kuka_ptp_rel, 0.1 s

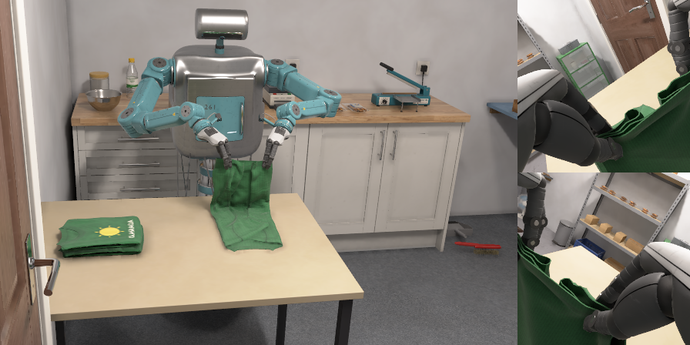R joints 67 25 -53 91 39 -56 44, 646 -51 185, 22 37 -90, 93 21 31, 0, tips 14 35 126, 17 51 125, 4 48 126. L joints 83 34 -77 89 49 -43 54, 653 72 184, 21 -36 -91, -92 23 -30, 0, tips 13 -36 126, 17 -51 126, 4 -52 126. Torso joints 277. Base. Camera 2483 -382 856, -91 22 -35, 21 98 5

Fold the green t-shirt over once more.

R: PTP_REL {A1 1.01, A2 -0.78, A3 0.00, A4 -2.77, A5 1.80, A6 0.45, A7 -1.84}
L: PTP_REL {A1 0.78, A2 -1.18, A3 -0.28, A4 -2.50, A5 2.24, A6 0.03, A7 -2.32}
L: GRIP(0.0)
